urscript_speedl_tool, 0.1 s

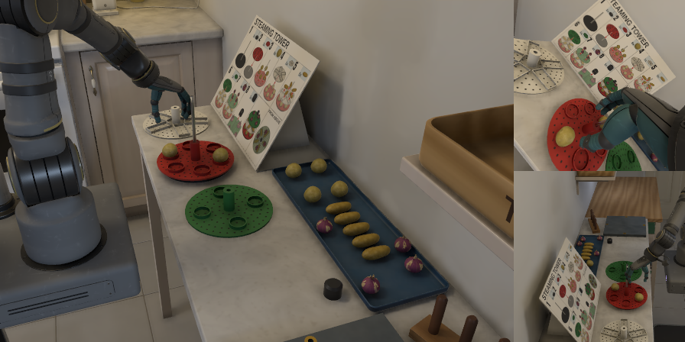R -199 511 1073, 0 100 0, 88 0 47, 53, tips 13 7 105, 18 72 106, 3 72 106. Base. Camera 639, 0 53 85, 100 -1 0

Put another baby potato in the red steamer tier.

speedl(in_tool([-0.032, 0.122, -0.186, 0.00, 0.00, 0.26]), a=5)
rq_move(86)
set_thumb([0.000, 0.000, 0.000])
set_index([0.000, 0.000, 0.000])
set_middle([0.000, 0.000, 0.000])
set_base([0.000, 0.000, 0.00])
